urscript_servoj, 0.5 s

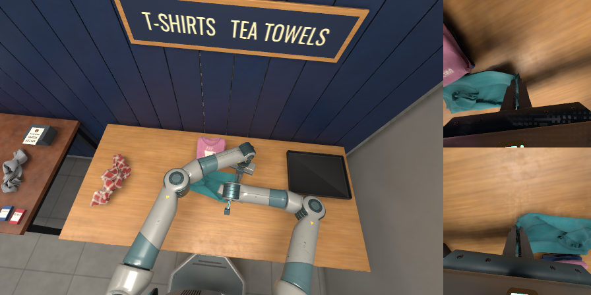R joints 76 26 -83 117 -113 100 104, 547 -83 878, 19 -7 -98, 28 96 -1, 7. L joints 86 -6 -93 54 -85 92 45, 646 -109 880, -17 3 -99, -27 -96 1, 7. Torso joints 683. Base. Camera 254 -19 1970, 47 2 -88, 11 -99 4
servoj([1.3240, 0.4552, -1.4536, 2.0443, -1.9673, 1.7437, 1.8207]) # right
rq_move(242) # right
servoj([1.4986, -0.1109, -1.6246, 0.9427, -1.4754, 1.6011, 0.7768]) # left
rq_move(241) # left
set_torso([0.683])
set_base([0.000, 0.000, 0.0000])

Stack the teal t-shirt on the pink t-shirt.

servoj([1.5106, 0.2800, -1.5294, 1.8989, -1.7988, 1.7366, 1.8503]) # right
rq_move(241) # right
servoj([1.5584, 0.0570, -1.5681, 1.0817, -1.4141, 1.6472, 0.7735]) # left
rq_move(242) # left
set_torso([0.682])
set_base([0.000, 0.000, 0.0002])
